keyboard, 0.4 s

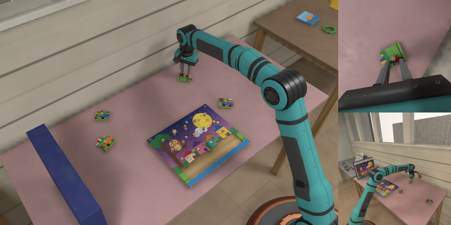R 88 1065 1200, 0 100 0, -91 0 41, 26. Camera 1099, 0 76 66, 100 0 0

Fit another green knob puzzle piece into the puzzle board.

> a2 f7 s5
